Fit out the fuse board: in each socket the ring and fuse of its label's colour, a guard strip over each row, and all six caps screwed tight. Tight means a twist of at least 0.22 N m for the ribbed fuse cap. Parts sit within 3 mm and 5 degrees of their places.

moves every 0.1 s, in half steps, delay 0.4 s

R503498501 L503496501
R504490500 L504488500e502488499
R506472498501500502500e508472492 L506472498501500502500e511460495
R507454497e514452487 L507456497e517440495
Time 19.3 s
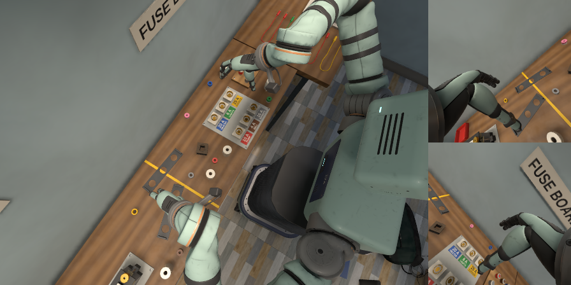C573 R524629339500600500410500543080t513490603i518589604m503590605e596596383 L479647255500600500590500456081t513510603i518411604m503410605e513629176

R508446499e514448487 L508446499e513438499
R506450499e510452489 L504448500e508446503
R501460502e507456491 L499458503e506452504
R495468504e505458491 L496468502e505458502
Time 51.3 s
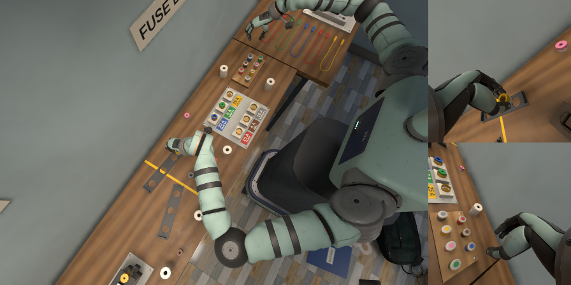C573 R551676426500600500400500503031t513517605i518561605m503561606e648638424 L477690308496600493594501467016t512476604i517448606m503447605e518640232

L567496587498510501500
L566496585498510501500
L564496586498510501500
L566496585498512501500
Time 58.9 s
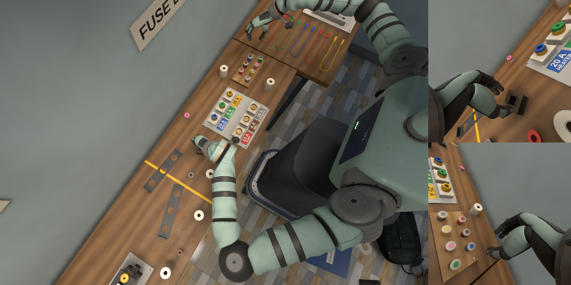C573 R551675426500600500400500503031t513517605i518561605m503561606e648638424 L494695303500600502578501438035t512484604i518437606m503436605e524636213

L487526466
L494526485
L500520496
L503516501
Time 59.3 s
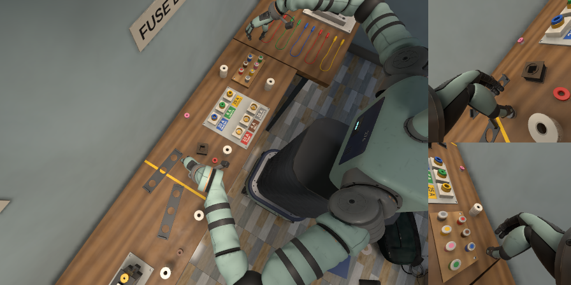C573 R551675426500600500400500503031t513517605i518561605m503561606e648638424 L486697283500600501577500437035t512484604i518437606m503436605e530630202

L503512501
L502506499
hold
hold
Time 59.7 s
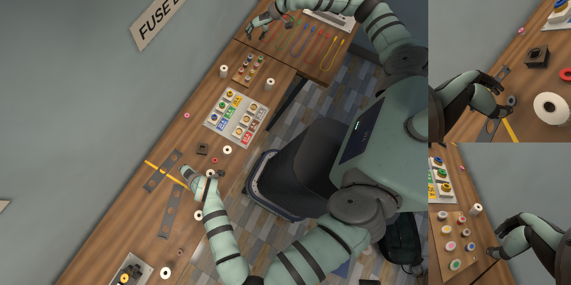C573 R551676426500600500400500503031t513517605i518561605m503561606e648638424 L485702281500600500577500436035t512484604i518437606m503436605e530632202

hold
hold
hold
hold
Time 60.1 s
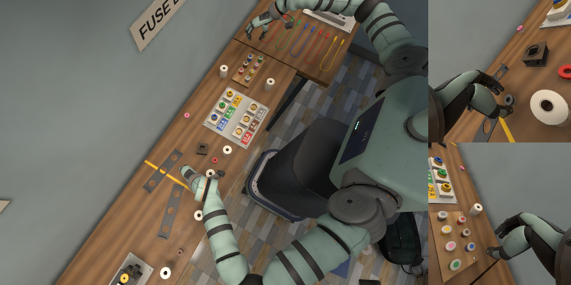C573 R551675426500600500400500503031t513517605i518561605m503561606e648638424 L485703281500600500577500436035t512484604i518437606m503436605e530633202

L503498501
L504498503
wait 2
L500506500
L500516500t501497500i500504500m500503500
L502518499t501495500i500506500m500505500
L503512501i500506500
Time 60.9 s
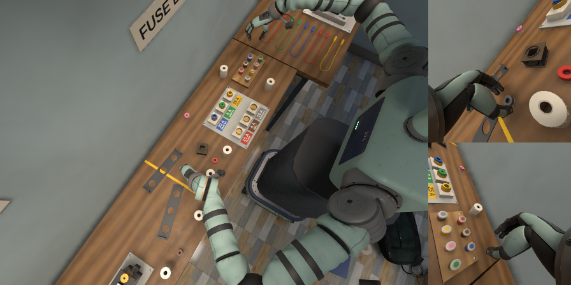C573 R551675426500600500400500503031t513517605i518561605m503561606e648638424 L485704282500600500577500436035t512484604i518437606m503436605e530633202

L503506501t500496500i500506500m500505500
Lt500496500i500506500m500505500
Li500506500m500505500
Lt500496500i500507499m500505500
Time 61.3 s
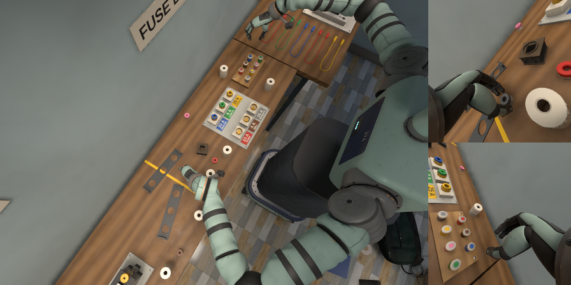C573 R551675426500600500400500503031t513517605i518561605m503561606e648638424 L485707282500600500577500436027t513480604i518442606m503440605e530636203

Lt500501500i500502499m500505500
Lm500505500
Lt500497500i500502500m501500500
Lt501490498i500506499m500500499
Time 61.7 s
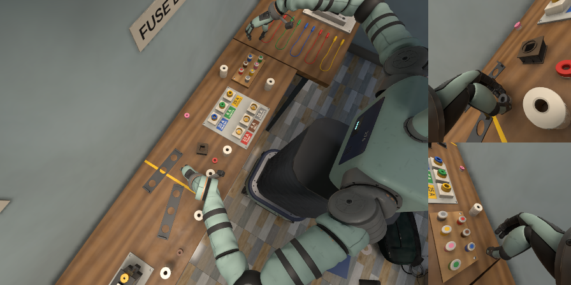C573 R551675426500600500400500503031t513517605i518561605m503561606e648638424 L485708282500600500577500436019t513478605i518448606m503446605e530636203

L502494499t501487497i500507498m500501499
L502484499t501487496i499508497m500503498
L503470501t501488497i499509497
L509446509498500501500m500504498
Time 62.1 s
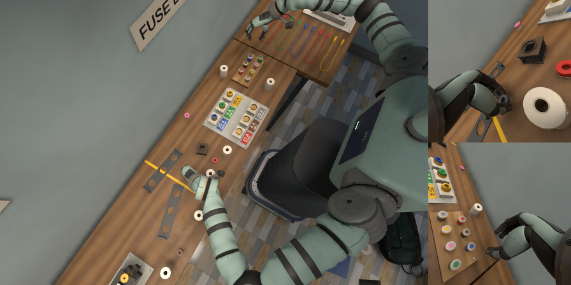C573 R551675426500600500400500503031t513517605i518561605m503561606e648638424 L485708282500600500577500436017t513478605i518449606m503447605e530636203

L519426519t501488497
L537430539497500504500i499510497
L553446558t501487496i499510496
L564468570496500502500t501485496i499511496m501504499
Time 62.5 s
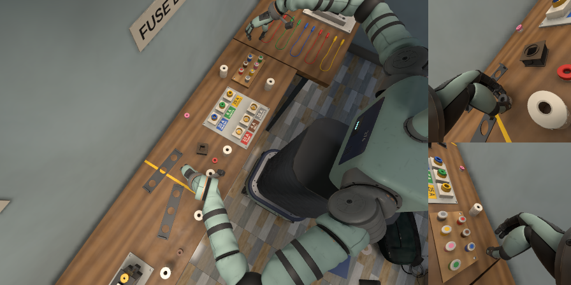C573 R551675426500600500400500503031t513517605i518561605m503561606e648638424 L485701283500600500577500436016t513477604i518449606m503447605e530633203

L568486577496500502500t502484495i500512495m501505498e467524561
L569494579496500502500
L570496576496500502500
L570496576i499511496m500505499
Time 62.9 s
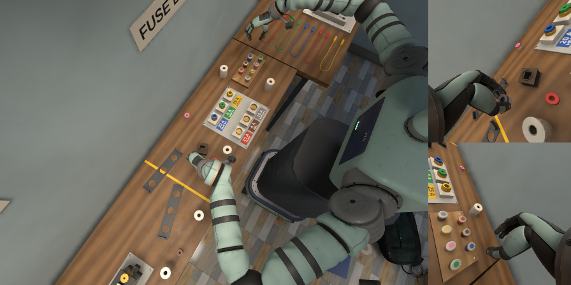C573 R551675426500600500400500503031t513517605i518561605m503561606e648638424 L496690294497600498577500437016t512477604i517450605m503448605e526632208

L571498578498500501500
L570498576496500502500
L570498576497502504500
L570496576497502504500
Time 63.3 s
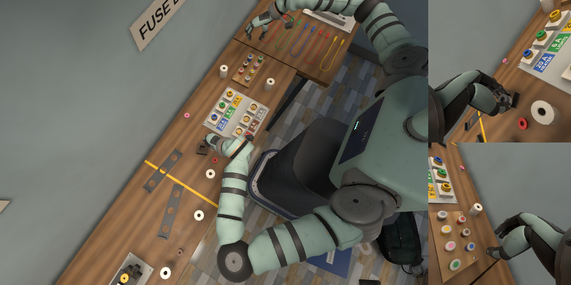C573 R551676426500600500400500503031t513517605i518561605m503561606e648638424 L513690314496600495577500437015t512477604i519450605m503448605e520639225

L570496576
L570498576498500501500
L569498574497500504500
L569496574497500504500
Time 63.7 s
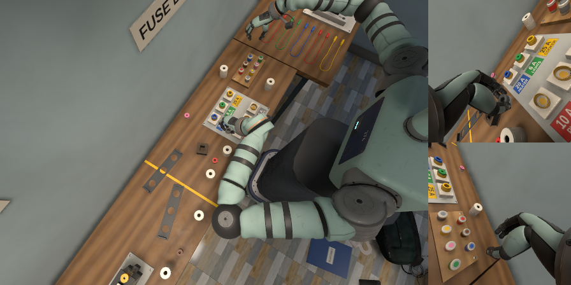C573 R551676426500600500400500503031t513517605i518561605m503561606e648638424 L528690331494600492577500436015t512477604i519450605m503448605e517644248

L567496571
L558496562498500501500
L549500549
L532512531501500502500
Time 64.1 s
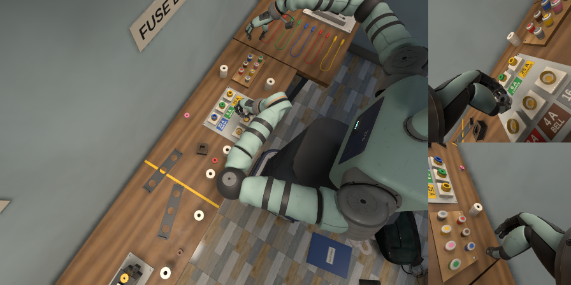C573 R551676426500600500400500503031t513517605i518561605m503561606e648638424 L543690349492599490577500436015t512477604i519450605m503448605e522646273

L514522513501500502500
L505522502
L501516497
L501512497t503484495m500505497
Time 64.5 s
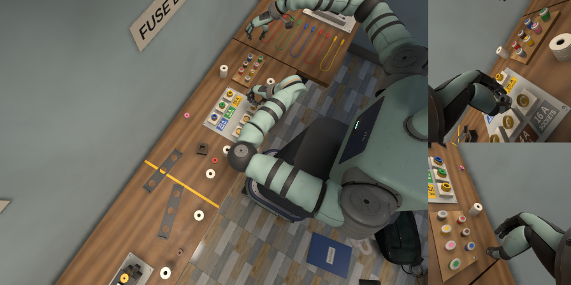C573 R551676426500600500400500503031t513517605i518561605m503561606e648638424 L552692359490599489577500437015t512477604i519450605m503448605e530646287

L501510497
L501504497
hold
hold
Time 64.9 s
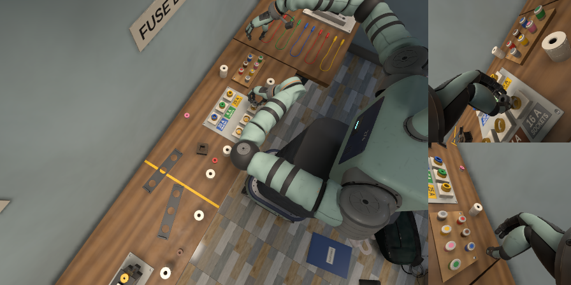C573 R551676426500600500400500503031t513517605i518561605m503561606e648638424 L552696359491599489577500437015t513477604i519450605m503448605e531649287

hold
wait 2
Li498512495
L500498496
hold
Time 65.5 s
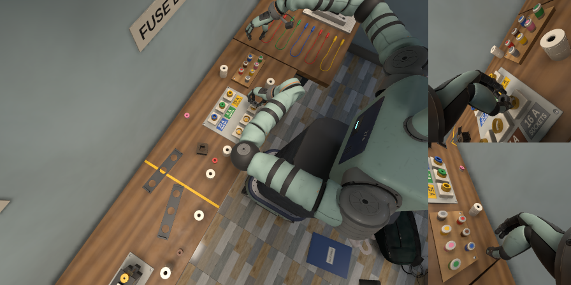C573 R551676426500600500400500503031t513517605i518561605m503561606e648638424 L552697359491599489577500437015t513477604i519450605m503448604e531650287

hold
hold
hold
hold
hold
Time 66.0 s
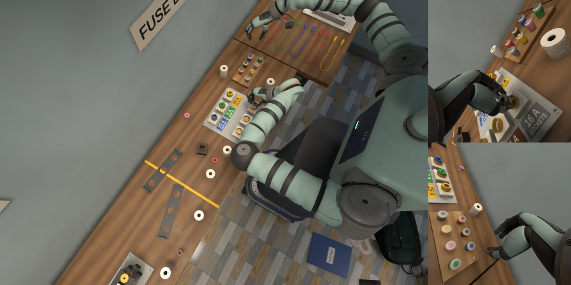C573 R551676426500600500400500503031t513517605i518561605m503561606e648638424 L552697359491599489577500437015t514477604i517450605m503448604e531650287

Lt501484495m501504499
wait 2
L504500498504500498500
L505502497505500497500
L503502496
L503502496502500499500
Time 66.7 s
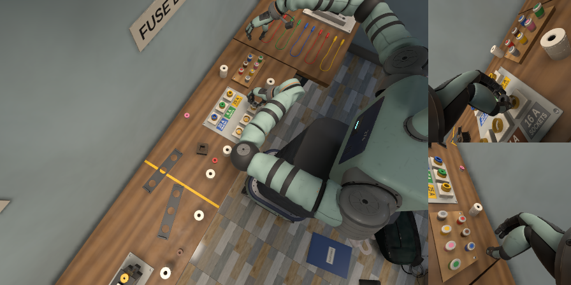C573 R551676426500600500400500503031t513517605i518561605m503561606e648638424 L552697359491599489577500437015t513477604i517450605m503448605e531650287

L504502500
L503502501504500498500
L500502496508500494500
L498502492511500492500
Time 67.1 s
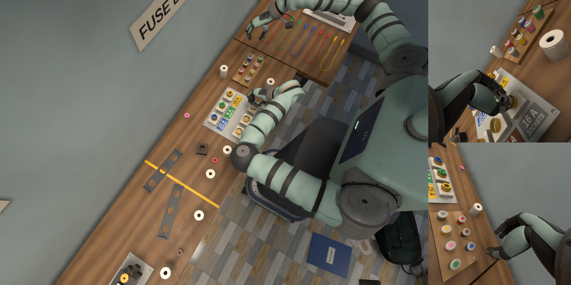C573 R551676426500600500400500503031t513517605i518561605m503561606e648638424 L552698359492599491577501437015t513477604i517450605m503448605e531651286

L498504492515500490500
L498506492514500488500
L499504494
L501500497504500498500
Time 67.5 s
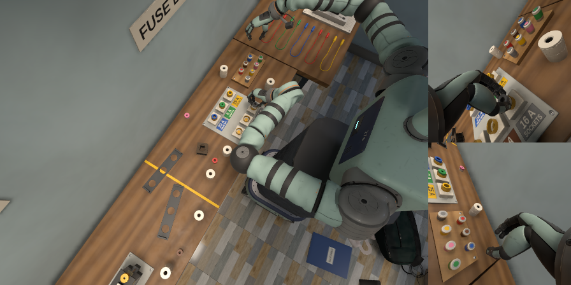C573 R551676426500600500400500503031t513517605i518561605m503561606e648638424 L553699359495600495577501437015t513477604i517450605m503448605e530653283

hold
hold
Lt501488497i500509497m500503499
L501500497t500496499i500503499m500501500
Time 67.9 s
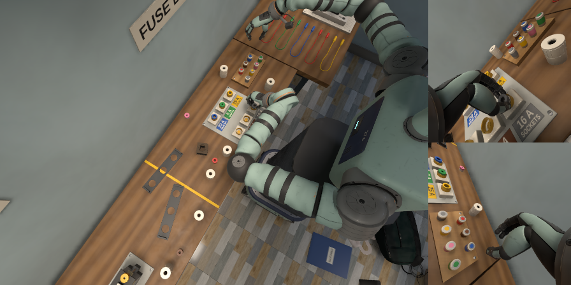C573 R551676426500600500400500503031t513517605i518561605m503561606e648638424 L552701358501600503577501437015t513477604i517450605m503448605e529655279

Lt500501500i500499500m500499500
Lt500501500i499498500m500498500
Lt500501500i500498500m500497500
Lt500502500i500498500m500496501
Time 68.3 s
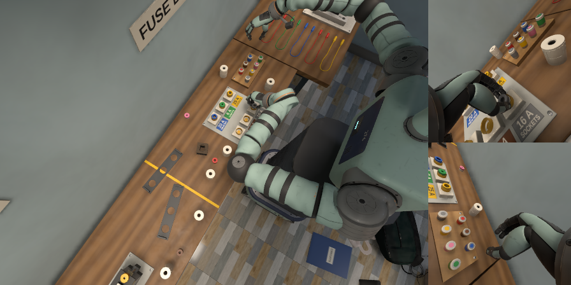C573 R551676426500600500400500503031t513517605i518561605m503561606e648638424 L552701358501600503577501437016t513477604i518450605m503448605e529655279

Lt500505500i500493500m500492501
Lt500506500i500492500m500490501e511526494
Lt500503500i500493500m500489501e528564485
Lm500496500e544582481
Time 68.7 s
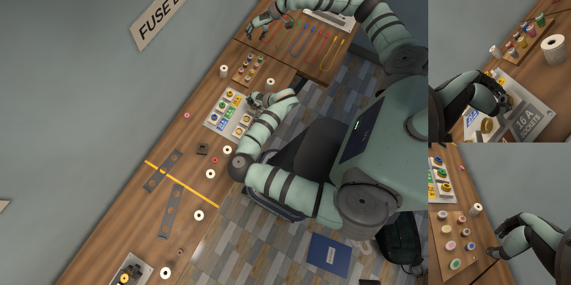C573 R551676426500600500400500503031t513517605i518561605m503561606e648638424 L552701358501600503577501437020t512480604i518447605m503447604e529655279

Lt500499500m500500501e557584483
Lm500502500e564578489
L501494497t500501500i500498500m501500500e558562494
L501482497m500499500e535530502
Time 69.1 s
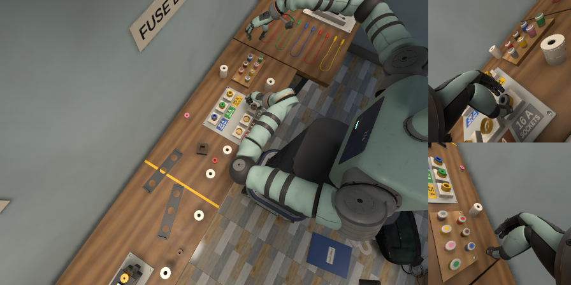C573 R551676426500600500400500503031t513517605i518561605m503561606e648638424 L552701359502600503577501437034t512484604i518439605m503436605e534666276

L498468492m500499500
L491458478501502502500e486490494
L482458457500502500500e472490477
L469474433500502500500e469498446
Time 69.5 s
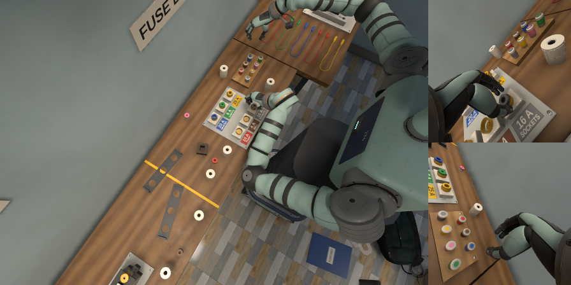C573 R551676426500600500400500503031t513517605i518561605m503561606e648638424 L552700358502600503577501437033t512484604i518438605m504437605e546679275

L459490413498502501500
L454496404498502501500
L453498403498504501500
L453498403
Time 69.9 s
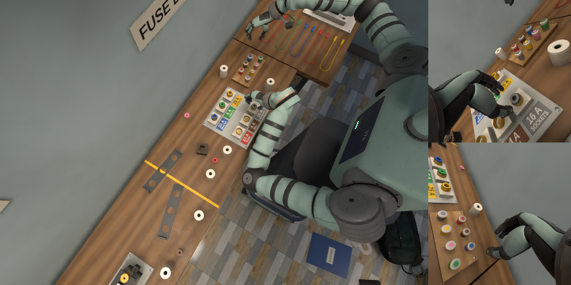C573 R551676426500600500400500503031t513517605i518561605m503561606e647638424 L549692352501600504577501436035t512484604i518437605m504437605e541678268

L454500404499502498500
L454500404499502498500
L453498403498502501500
L453498403498502501500
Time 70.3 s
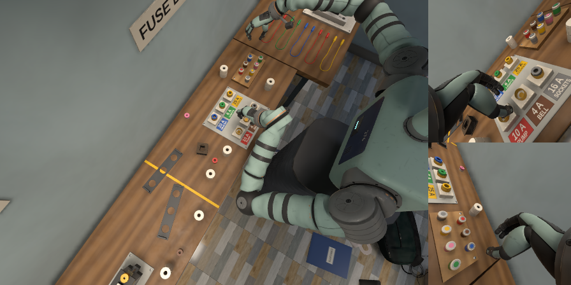C573 R551676426500600500400500503031t513517605i518561605m503561606e648638424 L537692329501600503575501434035t512484604i518437605m504437605e537678246

L454498404498504501500
L454498404
L454498404498502501500
L454498404
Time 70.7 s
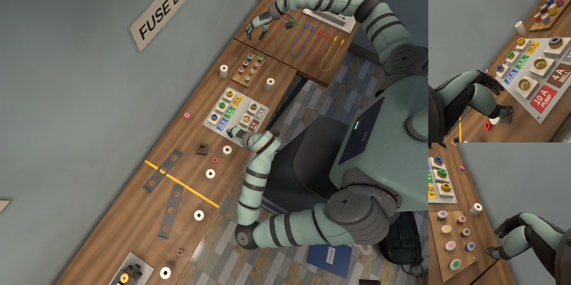C573 R551676426500600500400500503031t513517605i518561605m503561606e648638424 L528692311501600503574501433035t512484604i518437605m504437605e537672220

L452498405500502500500
L453498407500502500500
L455498406498502501500e545444440
L454498404498502501500e546452451
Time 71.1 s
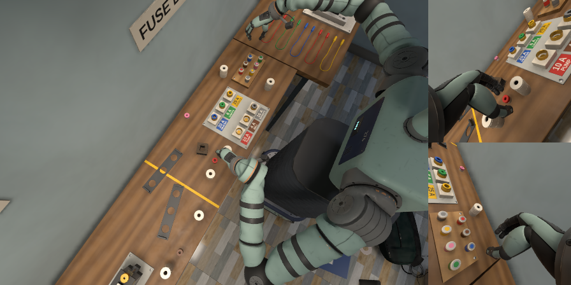C573 R551675426500600500400500503031t513517605i518561605m503561606e648638424 L516692287501600502572501431035t512484604i518437605m504437605e544659197

L454498404498502501500e542456460
L455498406498504501500e539464466
L455500406e533476476
L455498406498502501500e527486483
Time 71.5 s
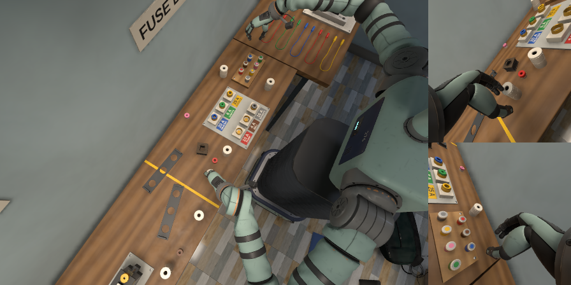C573 R551675426500600500400500503031t513517605i518561605m503561606e647638424 L507692269501600502571500429035t512484604i518437605m504437605e555646183

L455498406e521496489
L455498406498502501500
L455498406498504501500
L455498406496504502500
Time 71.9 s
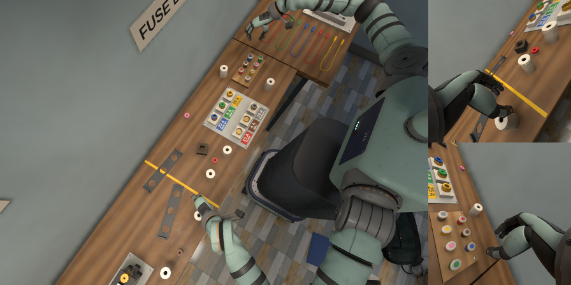C573 R551675426500600500400500503031t513517605i518561605m503561606e647638424 L495692245501600502569500428035t512484604i518437605m504437605e563640177

L457502410
L463514422498502501500
L474524442498502501500
L485534467
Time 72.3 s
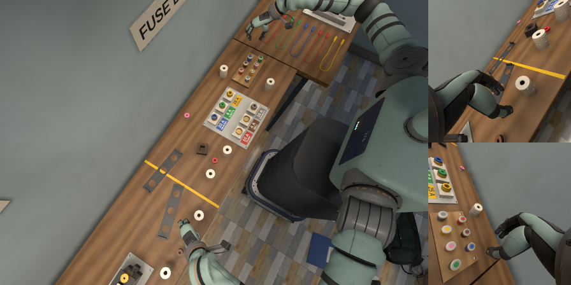C573 R551675426500600500400500503031t513517605i518561605m503561606e647638424 L484692224501600501567501426035t512484604i518437605m504437605e565642176

L495536487498502501500
L501526497
L503518501
L503512501498500501500
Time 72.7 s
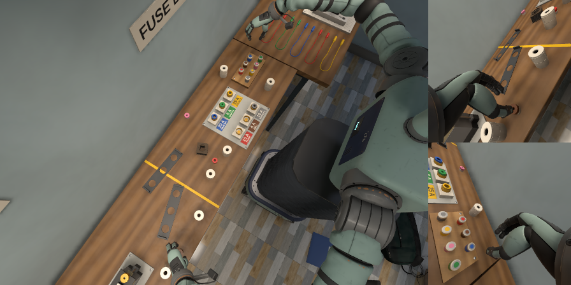C573 R551675425500600500400500503031t513517605i518561605m503561606e647638424 L478696211500600501567501425035t512484604i518437605m504437605e563647178

L503508501
L503504501
hold
hold
